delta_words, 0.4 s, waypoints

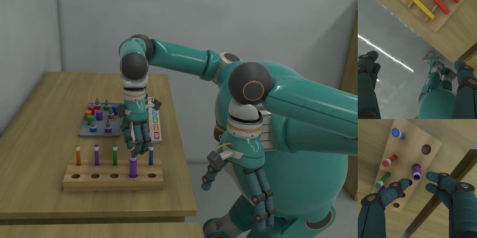R -98 528 981, 1 100 -2, 59 -2 -80, 28, tips 0 -23 145, 12 23 146, -12 22 147. L 128 439 618, 0 100 0, -65 0 76, 126, tips 0 75 145, 12 -74 147, -12 -74 147. Base. Camera 653, 2 40 91, 100 -5 0

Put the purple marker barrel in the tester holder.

R left 1 down 29 tipaway 0 open 1t500500500i500500500m500501500 L right 0 B500500500
